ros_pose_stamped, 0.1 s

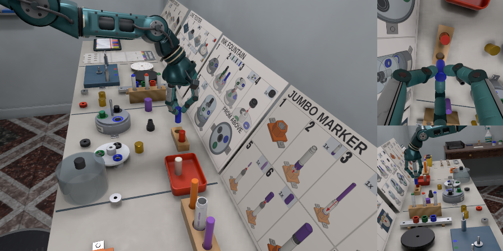R 678 -29 950, 0 0 -100, -92 39 0, 13, tips 0 -14 151, 13 8 151, -14 8 151. Camera 447 -706 1361, 31 78 -55, 94 -34 4
pose: {position: {x: 0.6782, y: -0.0290, z: 0.9498}, orientation: {x: -0.553, y: 0.833, z: 0.001, w: 0.001}}
gripper: {position: 0.0131}
thumb: {thumb_x: 0.0000, thumb_y: -0.0136, thumb_z: 0.1512}
index: {index_x: 0.0131, index_y: 0.0076, index_z: 0.1514}
middle: {middle_x: -0.0137, middle_y: 0.0079, middle_z: 0.1510}

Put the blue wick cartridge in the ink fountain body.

pose: {position: {x: 0.6780, y: -0.0289, z: 0.9517}, orientation: {x: -0.553, y: 0.833, z: 0.001, w: 0.001}}
gripper: {position: 0.0000}
thumb: {thumb_x: 0.0000, thumb_y: 0.0053, thumb_z: 0.1407}
index: {index_x: -0.0117, index_y: -0.0068, index_z: 0.1337}
middle: {middle_x: 0.0111, middle_y: -0.0064, middle_z: 0.1344}
